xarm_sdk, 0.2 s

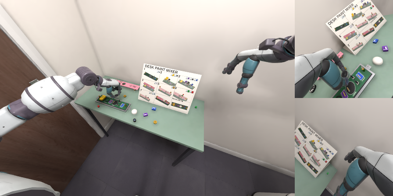R 616 -318 371, 0 0 -100, 100 0 0, 119, tips 21 -14 152, 30 130 154, 6 130 155. L 667 329 113, 1 1 -100, -85 52 0, 12, tips 22 -36 153, 24 -82 155, 8 -55 78. Base. Head 9 48. Camera 192 13 646, 67 11 -74, 16 -99 0
right.set_servo_cartesian([615.6, -318.4, 370.7, 180.0, 0.1, 90.0])
right.set_gripper_position(850)
right.move_thumb(21.3, -13.6, 151.9)
right.move_index(30.0, 129.6, 153.6)
right.move_middle(5.7, 130.3, 154.5)
left.set_servo_cartesian([667.2, 328.7, 112.5, 180.0, 0.6, -121.5])
left.set_gripper_position(87)
left.move_thumb(21.6, -35.9, 153.0)
left.move_index(23.6, -81.7, 154.7)
left.move_middle(8.5, -55.4, 78.4)
base.move(0.0, 0.0, 0.0)
head.move(9.0, 47.7)

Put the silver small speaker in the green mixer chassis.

right.set_servo_cartesian([615.7, -318.5, 370.6, 180.0, 0.2, 90.0])
left.set_servo_cartesian([677.6, 397.2, 107.5, 180.0, 0.7, -121.3])
left.set_gripper_position(0)
left.move_thumb(23.4, -51.7, 148.3)
left.move_index(26.0, -65.5, 150.5)
left.move_middle(8.5, -55.4, 78.3)
base.move(0.1, 0.2, 0.0)
head.move(8.9, 47.7)
